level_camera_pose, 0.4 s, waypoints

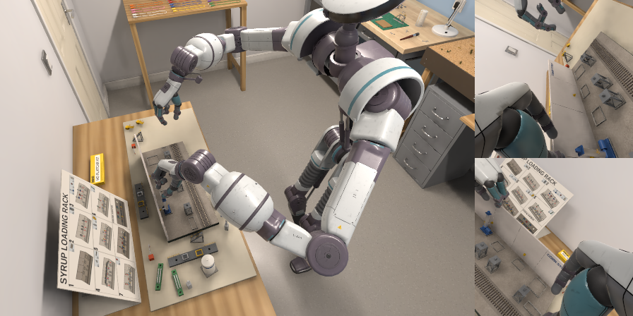R -291 875 1032, 0 100 0, -79 0 -62, 18, tips 21 31 153, 23 85 155, 9 55 93. L -278 915 691, -46 86 -22, 58 11 -81, 11, tips 22 -36 153, 23 -80 155, 9 -54 93. Base. Camera 1958, -1 74 68, 100 1 0
R427719508500600500421500438018t500500500i500500500m500500500 L431729423454586478558511419011t500500500i500500500m500500500 B500500500

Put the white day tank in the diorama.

Ri500501500 L431729423454586478558511419110t500549499i505451499m497434562
